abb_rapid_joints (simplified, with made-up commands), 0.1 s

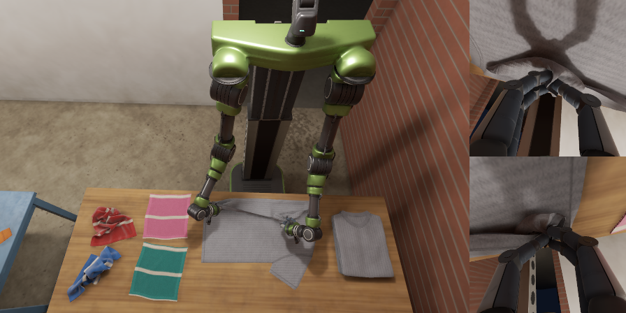R joints 27 6 64 28 -103 79, 334 -327 825, -44 0 -90, -14 -99 7, 0, tips 0 -6 144, 12 8 146, -12 7 145. L joints -6 20 46 41 -85 107, 433 106 842, -52 0 -85, 17 -98 -10, 0, tips 0 11 144, 12 -2 146, -12 -2 145. Torso joints 814. Base. Camera 752 -211 2293, -46 1 -89, 1 100 0
T_ROB_R: MoveAbsJ [27.3,5.7,63.8,27.7,-102.6,79.2], v10, fine, tool0;
T_ROB_R: g_MoveTo 0.0;
T_ROB_R: Set_thumb [0.0,-6.5,144.3];
T_ROB_R: Set_index [11.5,8.3,145.7];
T_ROB_R: Set_middle [-11.5,7.4,145.3];
T_ROB_L: MoveAbsJ [-5.6,19.6,46.1,41.4,-84.8,107.0], v10, fine, tool0;
T_ROB_L: g_MoveTo 0.0;
T_ROB_L: Set_thumb [0.0,11.0,144.2];
T_ROB_L: Set_index [11.5,-2.0,145.7];
T_ROB_L: Set_middle [-11.5,-1.7,145.1];
Set_torso [814.1];
Set_base [0.0,0.0,0.0];

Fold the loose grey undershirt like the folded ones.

T_ROB_R: MoveAbsJ [26.8,7.6,60.1,27.4,-101.4,79.9], v150, fine, tool0;
T_ROB_R: Set_thumb [0.0,18.6,128.9];
T_ROB_R: Set_index [11.5,-11.0,136.4];
T_ROB_R: Set_middle [-11.5,-10.7,136.2];
T_ROB_L: MoveAbsJ [-5.5,26.2,31.9,41.9,-79.8,101.4], v600, fine, tool0;
T_ROB_L: g_MoveTo 0.5;
T_ROB_L: Set_thumb [0.0,-14.1,130.0];
T_ROB_L: Set_index [11.5,17.3,135.1];
T_ROB_L: Set_middle [-11.5,16.3,134.9];
